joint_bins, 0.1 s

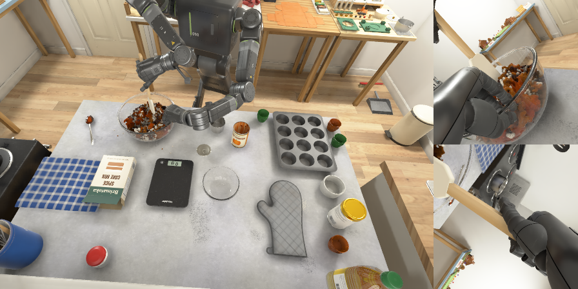R joints 122 -6 -127 82 84 -115 49, 463 -127 303, -28 -92 -29, 96 -25 -16, 0, tips 64 98 76, 23 44 59, 6 45 53, -12 41 47, -28 38 44. L joints 52 12 -31 63 93 -92 -74, 498 20 103, -11 -40 -91, 23 88 -42, 0, tips 16 -38 124, 23 -54 126, 2 -48 125, -13 -47 122, -27 -50 109. Torso joints 383. Base. Camera 1067 416 865, -55 -17 -82, -35 94 4

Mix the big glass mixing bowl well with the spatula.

131 122 127 131 138 131 133 0 128 128 128 128 128 128 128 128 128 128 128 128 128 128 128 128 128 128 127 128 128 127 0 128 128 128 128 128 128 128 128 128 128 128 128 128 128 128 129 128 128 128
